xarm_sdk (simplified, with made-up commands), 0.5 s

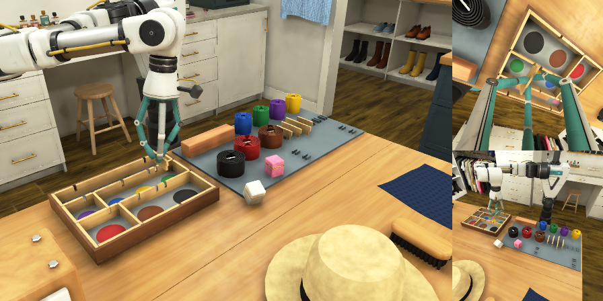R 387 -434 94, -4 -15 -99, -27 -95 16, 9, tips 0 -3 198, 12 9 200, -12 9 200. Base. Camera 937 -999 543, -47 73 -49, 84 54 -1
arm.set_servo_cartesian([386.6, -433.7, 93.9, 171.0, 0.1, -15.6])
arm.set_gripper_position(44)
arm.move_thumb(0.0, -3.1, 197.8)
arm.move_index(11.8, 8.8, 200.3)
arm.move_middle(-12.4, 8.6, 199.9)
base.move(0.0, 0.0, 0.0)

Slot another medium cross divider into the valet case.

arm.set_servo_cartesian([359.4, -510.3, 73.6, 169.8, 0.2, -15.7])
arm.set_gripper_position(66)
arm.move_thumb(0.0, 16.7, 189.5)
arm.move_index(7.1, -8.4, 195.5)
arm.move_middle(-8.5, -8.3, 195.8)
base.move(0.1, 0.1, 0.0)
